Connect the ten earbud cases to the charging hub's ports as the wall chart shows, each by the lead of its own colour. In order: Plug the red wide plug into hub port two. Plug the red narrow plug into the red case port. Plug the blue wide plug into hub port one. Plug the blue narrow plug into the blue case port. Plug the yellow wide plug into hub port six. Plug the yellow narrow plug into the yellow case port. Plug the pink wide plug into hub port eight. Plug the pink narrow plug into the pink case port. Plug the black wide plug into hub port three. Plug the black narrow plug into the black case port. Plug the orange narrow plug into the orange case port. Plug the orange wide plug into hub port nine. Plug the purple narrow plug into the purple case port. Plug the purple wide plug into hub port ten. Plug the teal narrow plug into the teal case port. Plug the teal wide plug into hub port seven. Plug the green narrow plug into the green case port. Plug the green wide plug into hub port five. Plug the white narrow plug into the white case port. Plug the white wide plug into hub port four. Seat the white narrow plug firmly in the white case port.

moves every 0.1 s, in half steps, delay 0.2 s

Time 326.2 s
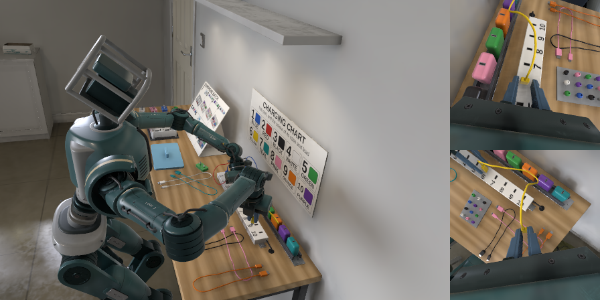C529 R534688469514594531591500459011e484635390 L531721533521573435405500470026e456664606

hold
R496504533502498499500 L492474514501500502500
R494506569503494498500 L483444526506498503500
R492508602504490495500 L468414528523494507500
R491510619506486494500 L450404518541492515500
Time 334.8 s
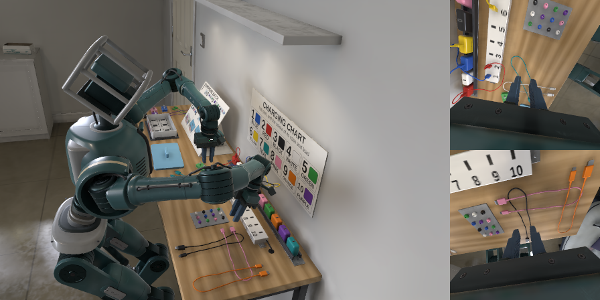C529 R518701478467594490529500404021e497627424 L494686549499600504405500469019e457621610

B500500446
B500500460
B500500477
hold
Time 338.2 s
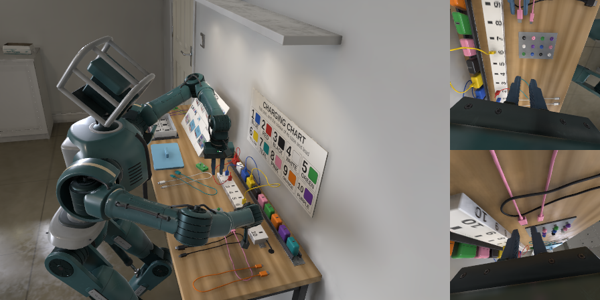C529 R521723499478572566405500468024e487652413 L502686532499600504401500486019e476621599

R502520499503500501500
R500516500
R500510500
hold
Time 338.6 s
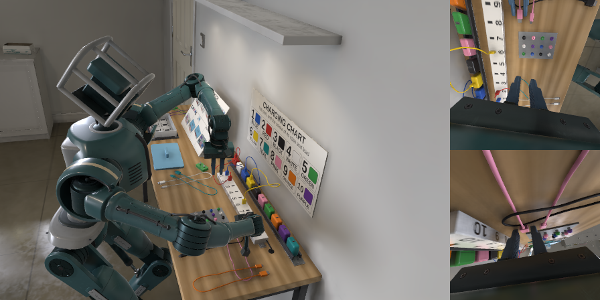C529 R521727499476569568406500467024e487657413 L502686532499600504401500486019e476621599

hold
R500502500498500501476
R500500500
R498500501
hold
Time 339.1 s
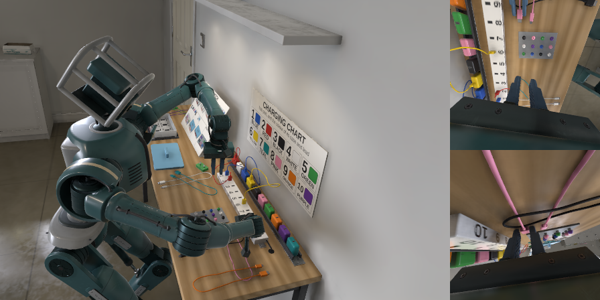C529 R521727499476569568406500467017e487657413 L502686532499600504401500486019e476621599

hold
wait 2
R500470500
R503438498499502498500
R516406495498512497500
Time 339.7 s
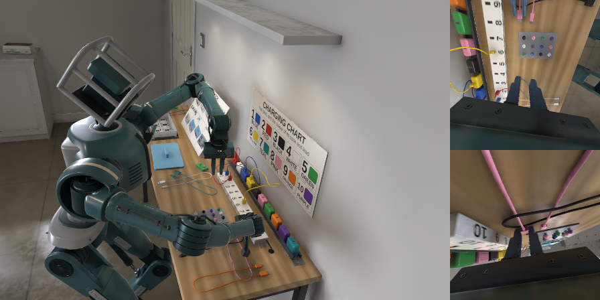C529 R521727499476570568406500467016e487655413 L502686532499600504401500486019e476621599

R526396489497522499500 L500502496
R552400479494534501500 L508510474504500500500
R577420469493542500500 L515522447510498501500
R600464460493544500500 L522536422518498503500
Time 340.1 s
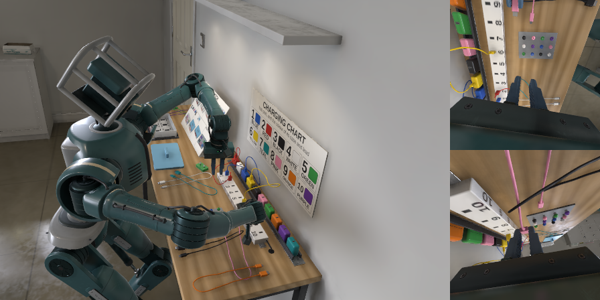C529 R525707497485571569402500478016e485641408 L502686531499600504401500486019e477620597

R613506455493544500500 L525548409526496505500
R613538455493538500500 L526558406534496506500
R605554457493532500500 L524564410536494507500
R586556464496522500500 L522574418538494506500
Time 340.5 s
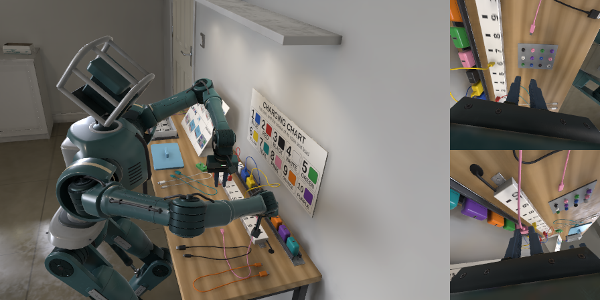C529 R546702489506575566400500509016e486639411 L507694515496598520401499484019e490623569

R564546474497514499500 L518582432535496505500
R534528487 L512580453527498503500
L506568475517498502500
L504544491
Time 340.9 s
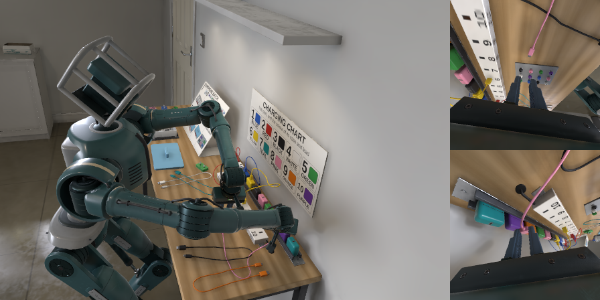C529 R562711482515576563403500523016e489647418 L511710499490589544402499480019e493636539

R500500500 L503520498
L503506501500500500500
L501502502
hold
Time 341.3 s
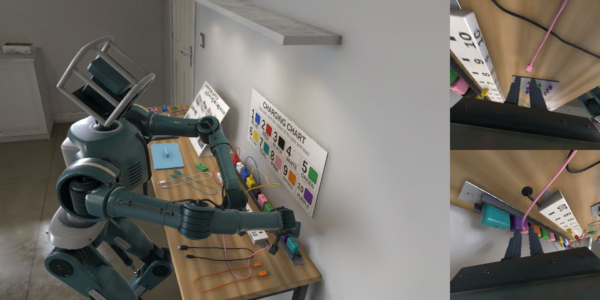C529 R563712482515577562403501523016e489648418 L512718497490587549402500479019e493641534

hold
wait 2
R501500502
hold
hold
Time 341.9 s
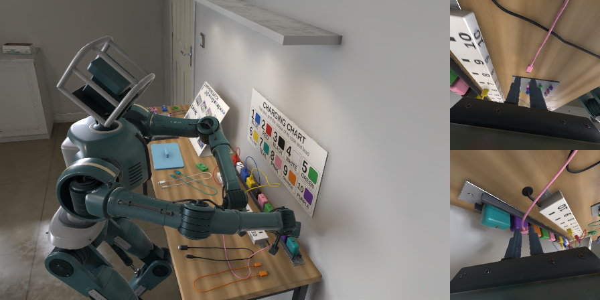C529 R563712482515577562403501523016e489648418 L512718497489587549402500479019e493641535

hold
L496512500510506501500
L490524503517510502500
L489532502518512503500
L492528502515510503500
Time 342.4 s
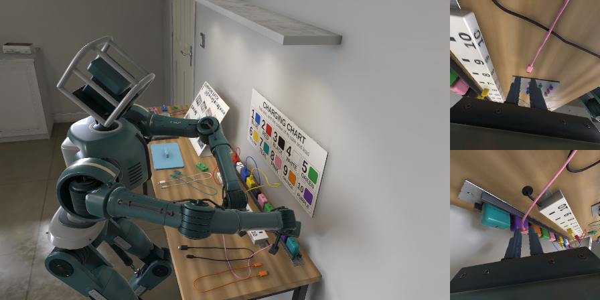C529 R563712482515577562403501523016e489648418 L511720497490584553402500482019e492643531

L496528500510506501500
L498524501
L500520500
L500516500e501520502
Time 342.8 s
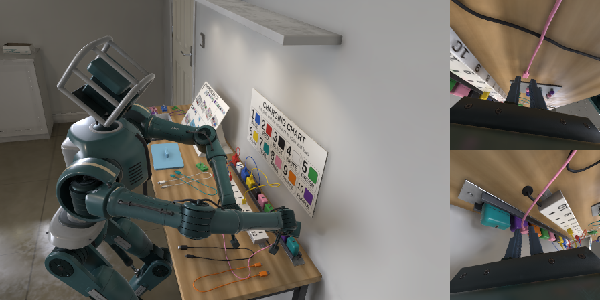C529 R563712482515577563403501523016e489648418 L510725497492579561401500487019e491648526

L500510500e502518503
hold
hold
hold
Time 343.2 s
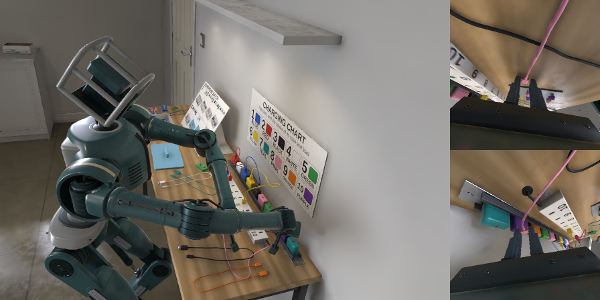C529 R563712482515577562403501523016e489647418 L510727497492579561401500487019e491651527

L500504500500500500481
L500502500
hold
hold
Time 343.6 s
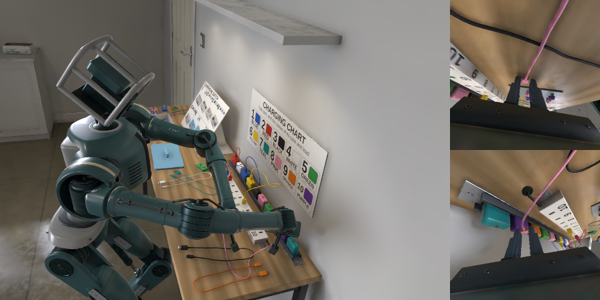C529 R563712482515577563403501523016e489648418 L510727497492578562401500487012e491651526

hold
hold
R497470506 L501470502
R495436515 L500434504
R493398523 L499398510
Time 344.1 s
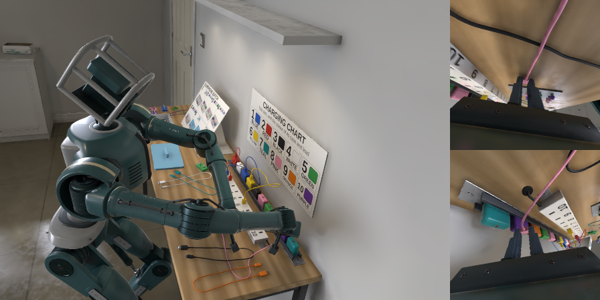C529 R563710483515576563403500523016e489646418 L510726497492578562401500488011e491650527

R488384528498500501500 L497382515497500499500
R486376531492500502500 L498374520490500499500e499404554
R483378535486498504500 L495374524480498498500e490392566
R481378539476498507500 L496376528468498498500e484396592
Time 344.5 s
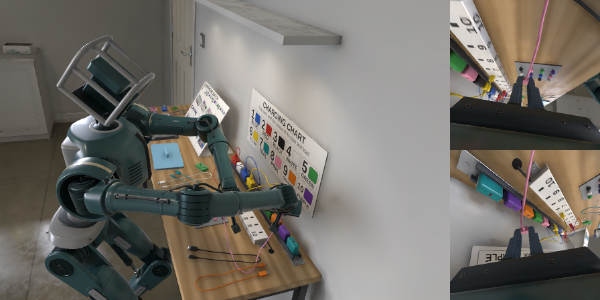C529 R560687488515578561403501523016e487632419 L509703500494581559401501488011e492633535

R479386540466498509500 L496382533459498496500e481414615
R473402541457492509500 L496386541453498495500
R467424542454482508500 L494390550448496494500
R463460536459464505500 L491402563448496494500
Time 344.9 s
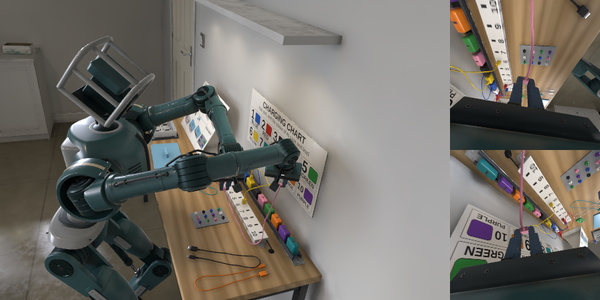C529 R556663496509590542402500520016e485617436 L508678507496594534401501487011e488614559

R465490527467446503500 L492416581455496494500
R468514516472438500500 L490444601475498496500
R469522511475436496500 L490474617495498499500
R469526506477434493500 L489512624513498502500e452518584
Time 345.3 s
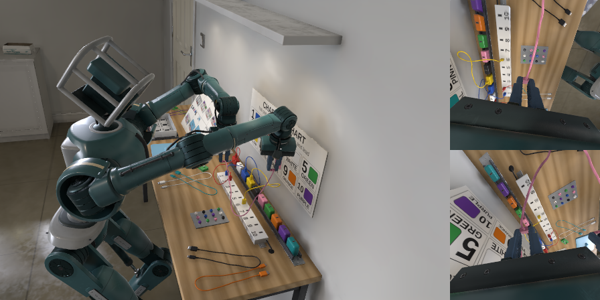C529 R548659502498598518401500487016e484620458 L506660523500600504401501484011e477612590

R471526505479434492500 L489542624520496502500e459526568
R473530502482436489500 L490564617523498503500e464534561
R475532501484436488500 L490574614523498503500e465540555
R476532498487434486500 L490580610521500504500e464544553
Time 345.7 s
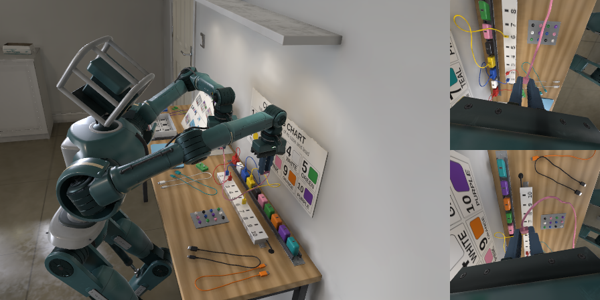C529 R542665503500600501418500443016e483616458 L504667548499599514402502483011e467618606

R476532498489434485500 L491582603517500502500e462546550
R479532496490436483500e495478456 L493572583512500500500
R479534496492436482500e497484455 L495556563507500500500
R480536493494436482500e495484452 L497532534
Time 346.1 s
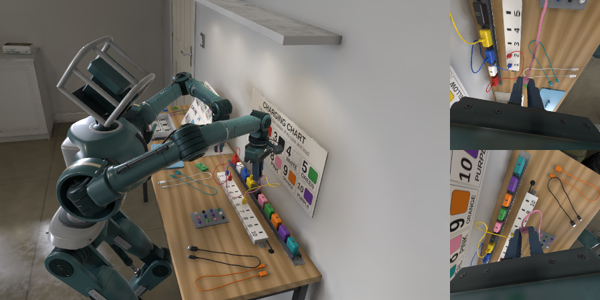C529 R537672503512599494453500412016e481610450 L502683569498597525402502483011e460627617

R480536493497434483500 L498512513
R482536492499434482500
R483536494502434483500
R485538495503434482500
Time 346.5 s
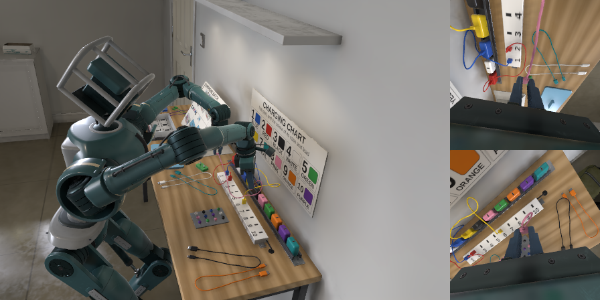C529 R533679502527596500499500400016e480608440 L502687574498596526402502483011e457629619

R485538495506434483500
R487536494507436484500
R488536495510436485500
R489536497511434487500e505540437
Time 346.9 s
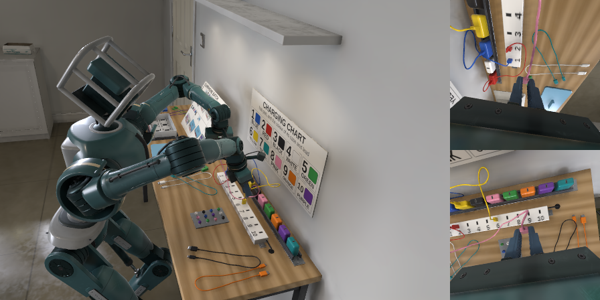C529 R530687501535592518546500411016e481611427 L502687574498596526402502483011e457629619

R489538497512434488500e505550437
R492536498515434489500
R493536500516434491500
R496536500517434493500
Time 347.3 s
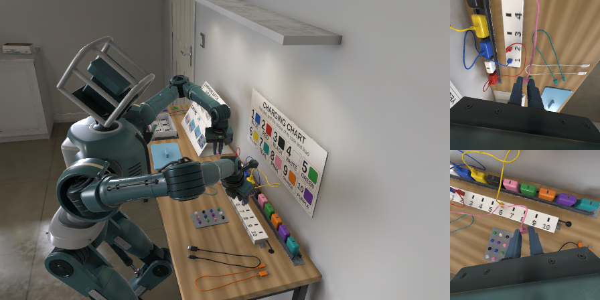C529 R528695500529587541581501442016e482621414 L502687574498596526402502483011e457630619

R498536504517434493500
R501534506518432494500
R504534507519432496500
R513532511519432501500
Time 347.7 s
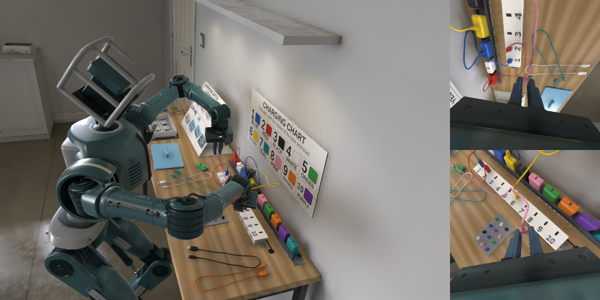C529 R528702501508580560599501486016e484642406 L502687574498596526402502483011e457630619

R518532515517436502500
R521540520513456502500
R522548517506478499500
R515538510
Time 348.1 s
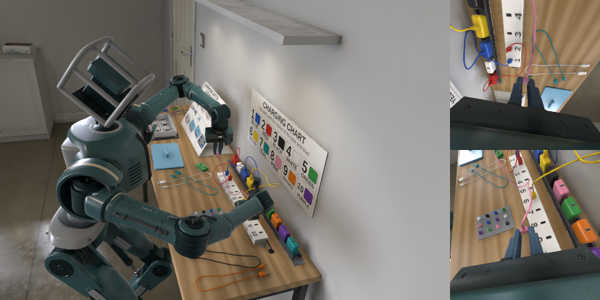C529 R531710503480572566596501528016e488659416 L502687574498596526402502483011e457630619

R507520505
R503506501
R500502500500500500500
hold
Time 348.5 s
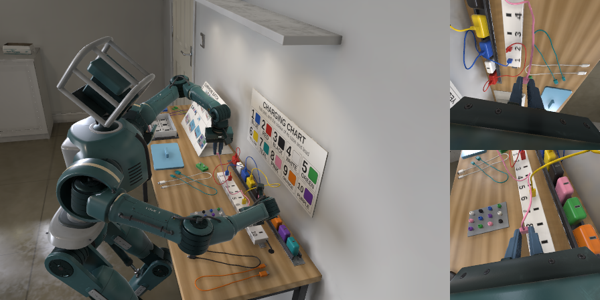C529 R533715505479572566595500531016e488662421 L502687574498596526402502483011e457630619

hold
R514504513
R528508528
R532508535
